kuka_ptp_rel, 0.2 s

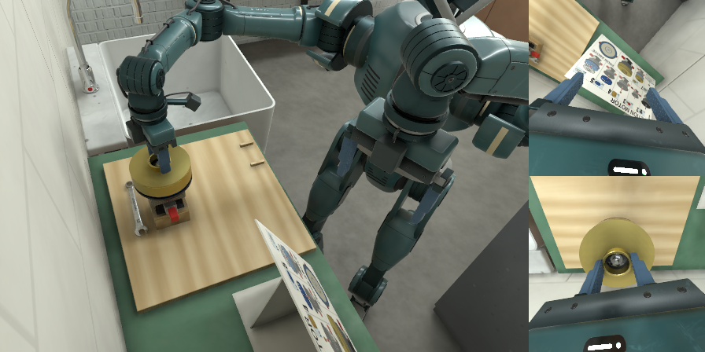R joints 96 44 -87 75 93 -99 45, 546 -296 209, -1 0 -100, 24 97 0, 46. L joints 139 22 -118 75 -46 98 -136, 471 134 413, 0 0 -100, 0 100 0, 110. Torso joints 435. Base. Camera 866 233 839, -52 -40 -75, -66 74 6

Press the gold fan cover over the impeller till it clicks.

R: PTP_REL {A1 -0.38, A2 0.15, A3 -0.48, A4 0.22, A5 -0.06, A6 0.79, A7 0.02}
R: GRIP(36.4)
L: PTP_REL {A1 -0.06, A2 0.06, A3 -0.04, A4 0.18, A5 -0.05, A6 -0.17, A7 0.06}
SET_torso({t1 1.2})
